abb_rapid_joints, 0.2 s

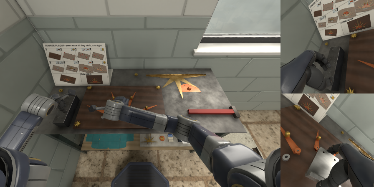R joints -12 43 -65 82 3 -91 75, 437 120 83, 0 0 -100, 100 1 0, 89, tips 14 -3 125, 24 100 125, 7 101 125, -10 42 56, -22 42 51. L joints 96 53 -94 116 22 -80 55, 416 408 142, 4 3 -100, -79 -62 -5, 25, tips 15 -27 124, 24 -67 125, 7 -67 125, -10 -41 66, -22 -39 59. Torso joints 627. Base. Head 0 53. Camera 108 2 680, 60 0 -80, 0 -100 0
T_ROB_R: MoveAbsJ [-12.1,42.7,-65.5,82.4,2.7,-91.3,74.5], vmax, fine, tool0;
T_ROB_R: g_MoveTo 88.9;
T_ROB_R: Set_thumb [14.1,-3.4,124.5];
T_ROB_R: Set_index [24.2,100.3,124.9];
T_ROB_R: Set_middle [6.6,100.8,125.5];
T_ROB_R: Set_ring [-10.4,42.4,56.0];
T_ROB_R: Set_little [-21.8,41.6,51.0];
T_ROB_L: MoveAbsJ [95.7,52.8,-93.9,116.5,21.9,-79.6,55.2], vmax, fine, tool0;
T_ROB_L: g_MoveTo 25.0;
T_ROB_L: Set_thumb [14.8,-26.7,124.4];
T_ROB_L: Set_index [23.8,-66.8,125.3];
T_ROB_L: Set_middle [6.5,-66.7,125.1];
T_ROB_L: Set_ring [-10.2,-40.6,65.7];
T_ROB_L: Set_little [-21.7,-38.6,59.2];
Set_torso [626.9];
Set_base [0.0,0.0,0.0];
Set_head [0.0,52.7];

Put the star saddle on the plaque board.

T_ROB_R: MoveAbsJ [-12.6,42.6,-65.3,81.7,2.5,-91.3,75.1], vmax, fine, tool0;
T_ROB_R: g_MoveTo 73.8;
T_ROB_R: Set_thumb [15.2,29.0,125.5];
T_ROB_R: Set_index [22.1,79.2,127.0];
T_ROB_R: Set_middle [6.4,83.3,125.7];
T_ROB_R: Set_ring [-10.6,42.7,55.7];
T_ROB_R: Set_little [-21.1,40.7,51.8];
T_ROB_L: MoveAbsJ [95.8,52.8,-93.9,116.5,21.9,-79.6,55.2], vmax, fine, tool0;
T_ROB_L: g_MoveTo 24.9;
T_ROB_L: Set_thumb [14.9,-26.8,124.4];
T_ROB_L: Set_index [23.8,-66.1,125.5];
T_ROB_L: Set_middle [6.6,-66.6,125.1];
T_ROB_L: Set_ring [-10.2,-40.8,64.9];
T_ROB_L: Set_little [-21.3,-38.9,58.5];
